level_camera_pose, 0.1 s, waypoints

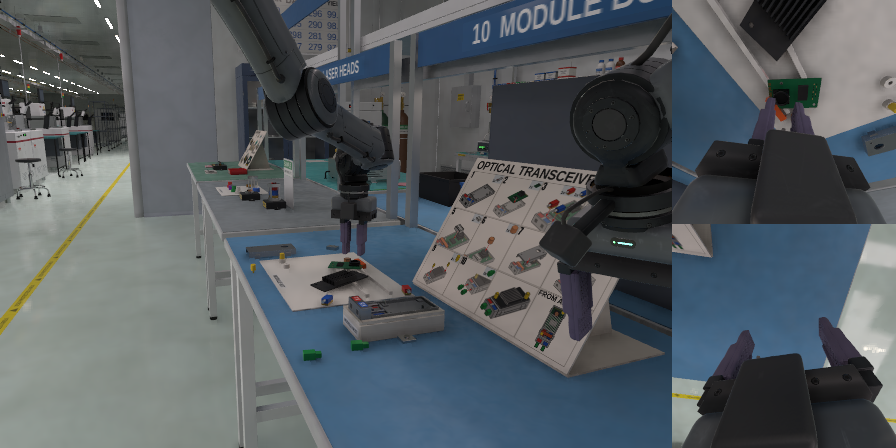R 275 195 413, 23 97 13, 62 -4 -78, 94. L 41 293 1101, 0 100 0, -93 0 38, 26. Base. Camera 341, 0 21 98, 100 0 0
R569549353523597513562496422094 L510573525500600500407500538026 B500500500

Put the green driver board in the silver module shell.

R569549353522597513562496422094 L510574527500600500423500564026
